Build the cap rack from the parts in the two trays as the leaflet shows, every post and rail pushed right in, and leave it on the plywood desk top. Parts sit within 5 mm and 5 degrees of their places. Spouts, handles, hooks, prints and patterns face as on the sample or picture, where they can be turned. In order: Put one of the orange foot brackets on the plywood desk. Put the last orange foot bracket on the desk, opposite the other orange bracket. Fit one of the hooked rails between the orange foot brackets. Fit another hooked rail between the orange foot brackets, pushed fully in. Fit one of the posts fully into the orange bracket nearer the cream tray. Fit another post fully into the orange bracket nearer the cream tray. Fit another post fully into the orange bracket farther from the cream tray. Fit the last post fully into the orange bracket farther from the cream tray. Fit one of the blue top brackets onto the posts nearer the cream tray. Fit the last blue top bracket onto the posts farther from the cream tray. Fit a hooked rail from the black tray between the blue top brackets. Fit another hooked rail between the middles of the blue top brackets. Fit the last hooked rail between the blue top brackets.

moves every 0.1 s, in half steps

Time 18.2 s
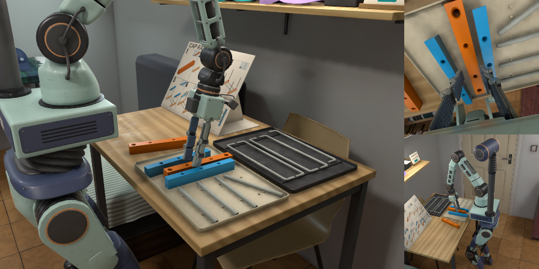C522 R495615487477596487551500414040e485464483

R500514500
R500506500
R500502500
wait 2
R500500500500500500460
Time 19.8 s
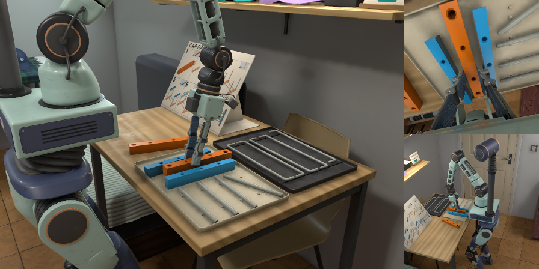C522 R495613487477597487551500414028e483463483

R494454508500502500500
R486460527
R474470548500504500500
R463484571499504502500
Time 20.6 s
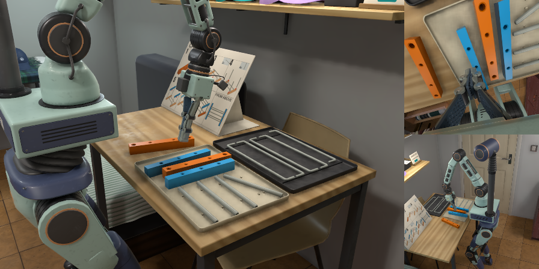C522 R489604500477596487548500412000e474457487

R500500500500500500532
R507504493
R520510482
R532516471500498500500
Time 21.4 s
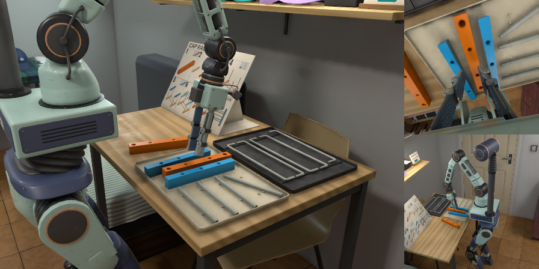C522 R499609491476596487550501414032e482462483

R508504491
hold
hold
R502502501
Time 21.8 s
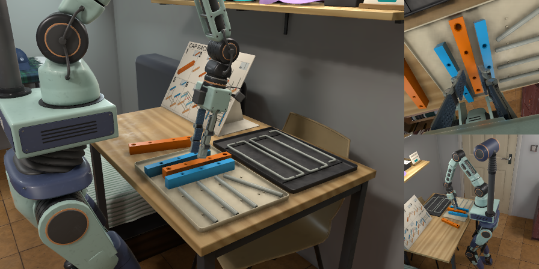C522 R500610490477596487551501414032e483462483

R502514501
R500526500499500497500
R500532500
R499530502500500500500
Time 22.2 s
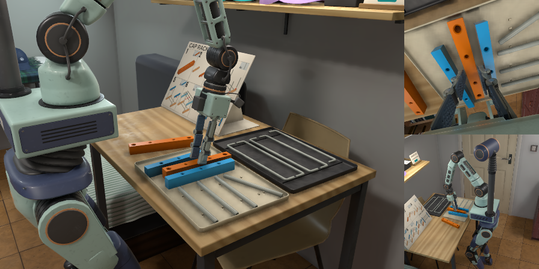C522 R500615490477597487551500414032e485465484

R500524500
R500516500
hold
R500502500
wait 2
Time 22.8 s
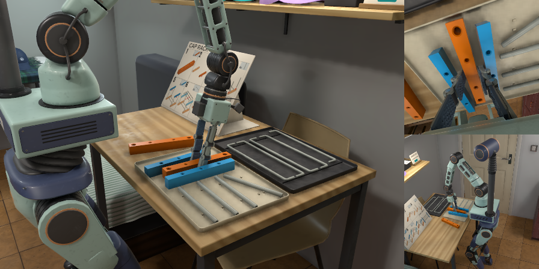C522 R500618490477596487551500414032e488468485

R500500500500500500468
hold
hold
hold
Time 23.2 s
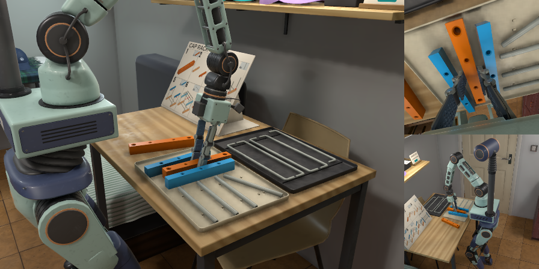C522 R500618490477596487551500414027e488468485

hold
hold
R500484500
R500468500
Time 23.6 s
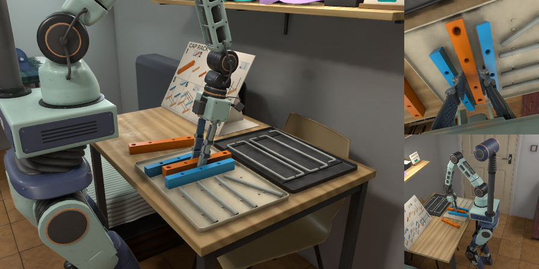C522 R500616490477597487551500414026e487467485

R498456503
R493454510
R484460530500502500500
R470468554500504500500
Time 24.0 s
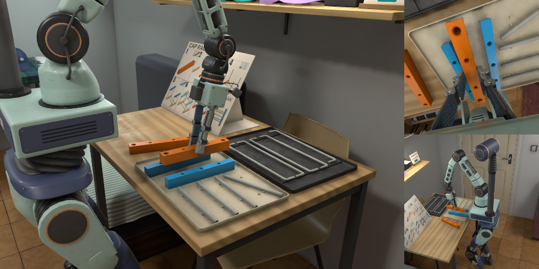C522 R498607495478597487550500413026e480461484

R455482583500506500500
R447494602499508502500
R441500613499508502500
R439500616502508501500
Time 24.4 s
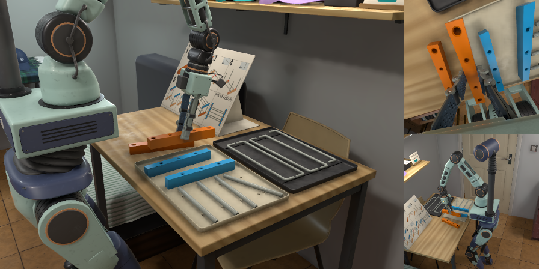C522 R486606516477596487545499411026e474460494

R439498613503508499500
R439498609502508501500
R440500611502508501500
R441500613502508501500
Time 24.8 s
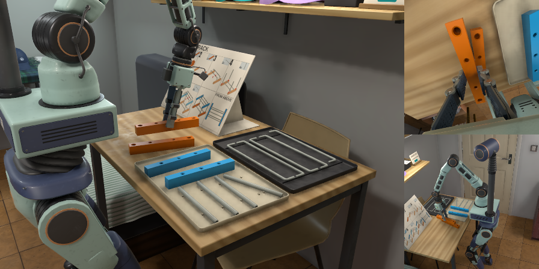C522 R473606540476596489540499408026e468462506

R439500613502508501500
R439500613502508501500
R442500608501508498500
R444498605501506498500
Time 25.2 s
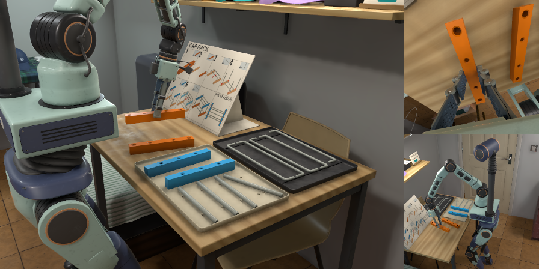C522 R459606564476596490534498406026e462467518

R455498586502506501500
R466500566
R481500538
hold
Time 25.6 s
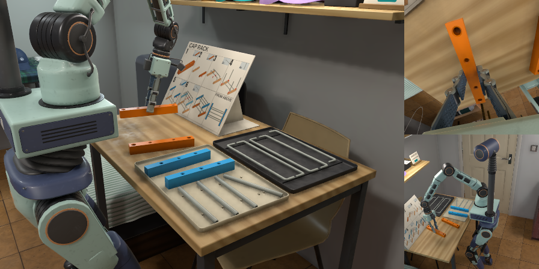C522 R453606576475596491532499405026e457472526

hold
hold
hold
hold
R495510518
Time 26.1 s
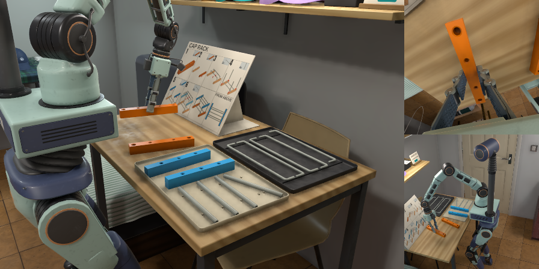C522 R453606576475596491532500405026e458472525

R488522538500502500500
R483530552
R484532555
R482534553
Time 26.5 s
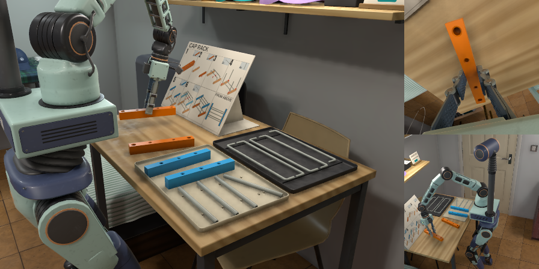C522 R450612586475596491532499405026e456480533

R485534546
R489530529
R495526514
R499520504
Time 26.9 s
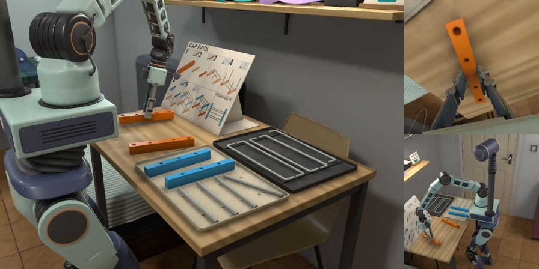C522 R448618593475596491531499405026e455488538

R502514501
hold
hold
R500500500
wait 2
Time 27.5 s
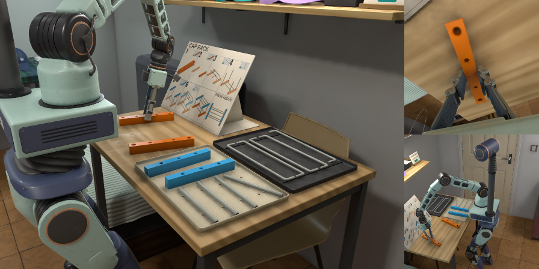C522 R448620593475596491531500405026e455489538

hold
R500500500500500500513
hold
hold
hold
